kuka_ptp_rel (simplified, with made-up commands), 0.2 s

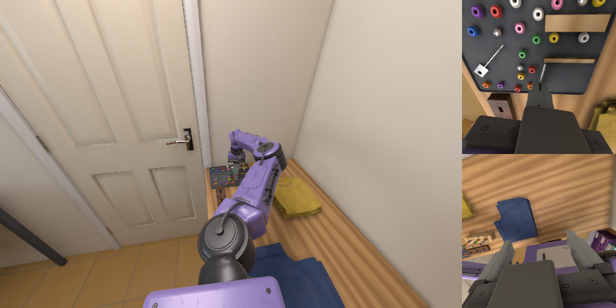R joints 148 2 83 62 88 145 -170, 355 47 496, 0 0 -100, 0 -100 0, 94. L joints 105 50 -77 60 95 -98 8, 161 776 59, -3 -15 -99, 99 -12 -1, 2. Torso joints 698. Base. Head 84 33. Camera 60 89 635, 9 83 -55, 99 -10 0

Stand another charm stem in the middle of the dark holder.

R: PTP_REL {A1 0.01, A2 -0.15, A3 -0.02, A4 -0.13, A5 -0.01, A6 0.03, A7 -0.02}
L: PTP_REL {A1 -0.13, A2 -4.95, A3 -3.24, A4 10.55, A5 2.31, A6 6.58, A7 -15.91}
L: GRIP(0.0)
